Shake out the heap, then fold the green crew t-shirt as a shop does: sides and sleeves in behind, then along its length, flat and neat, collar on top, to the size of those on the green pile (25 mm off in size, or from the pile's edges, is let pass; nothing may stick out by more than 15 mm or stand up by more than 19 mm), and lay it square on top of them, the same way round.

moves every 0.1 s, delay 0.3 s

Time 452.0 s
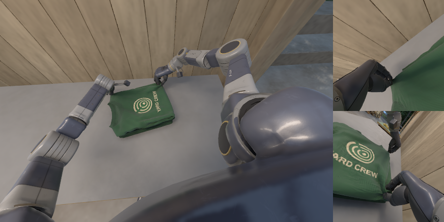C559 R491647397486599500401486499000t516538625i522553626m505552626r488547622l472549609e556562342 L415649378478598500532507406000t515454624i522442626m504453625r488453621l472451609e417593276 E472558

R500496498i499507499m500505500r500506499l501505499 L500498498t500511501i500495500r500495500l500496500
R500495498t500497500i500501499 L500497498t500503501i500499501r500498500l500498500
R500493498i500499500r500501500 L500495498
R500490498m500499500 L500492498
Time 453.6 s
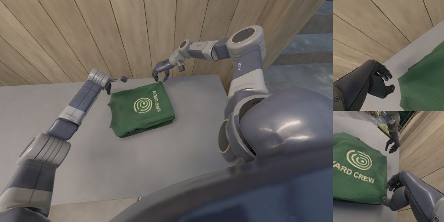C559 R492636395486599500401486499025t515527624i521566625m504566625r488567622l472568609e561553342 L415639375478598500532507406018t515470625i521437626m504437626r487436622l472434609e412592273 E472558

L503495473509508498500
L504496468511510498500e484524455
L505497465512511499500
L506497464513512499500
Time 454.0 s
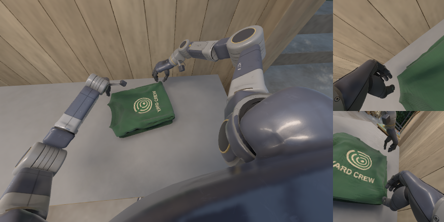C559 R492636395486599500401486499025t515527624i521566625m504566625r488567622l472568609e561553341 L416638370479598507527513404018t515470625i521437626m504437626r487436622l472434609e408597266 E472558

L507498464513512498500
L507499464512512497500e505520445
L507500465512512497500e505513447
L507501466513512497500e502506448
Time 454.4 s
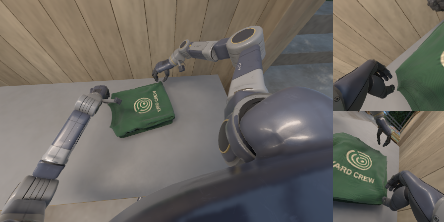C559 R492636395486599500401486499025t515527624i521566625m504566625r488567622l472568609e562553342 L418636356484595528511530405018t515470625i521437626m504437626r487436622l472434609e404609243 E472558

L508502466512512496500e493495451
L508504465512512495500e482482456
L508507465512512495500e473471462
L508510465511511495500
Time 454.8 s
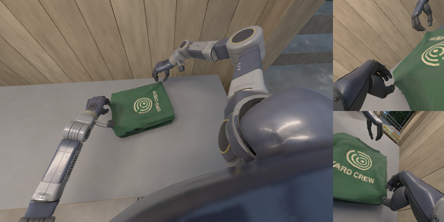C559 R492636395486599500401486499025t515527624i521566625m504566625r488567622l472568609e561553342 L422635342494587549496548413018t515470625i521437626m504437626r487436622l472434609e407616219 E472558

L508511466510511495500
L507510470510511496500
L506509474509510497500
L505508480506507497500
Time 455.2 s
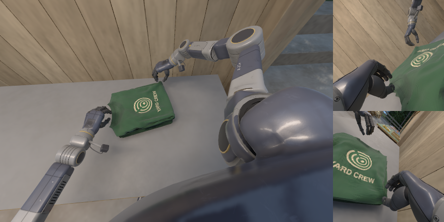C559 R492636396486599500401486499025t515527624i521566625m504566625r488567622l472568609e561553342 L427637329510576564485565425018t515470625i521437626m504437626r487436622l472434609e399607201 E472558

L504506486504505498500
L502503492
hold
hold
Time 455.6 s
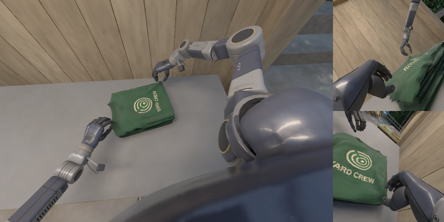C559 R492636396486599500401486499025t515527624i521566625m504566625r488567622l472568609e561553342 L431640318523566572480576438018t515470625i521437626m504437626r487436622l472434609e392597197 E472558

hold
R501497494500501500500 L501500500498499501500t500506500i500494500m500494500r500494500l500494500
R502495487500502501500 L503499500496498502500
R504492480500504502500 L505499499493496503500
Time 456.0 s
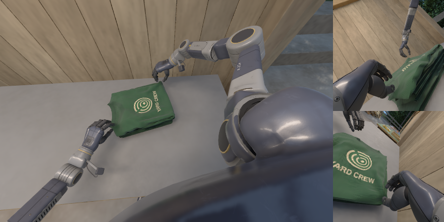C559 R492636396486599500401486499025t515527624i521566625m504566625r488567622l472568609e561553342 L432640316525564573479577439018t515470625i521437626m504437626r487436622l472434609e391596197 E472558

R505490473500505503500 L505498499491494504500
R506489467500506504500 L506498500490493505500
R505491464500507504500 L508499500488492505500
R504494462500507504500 L508499501487492505500
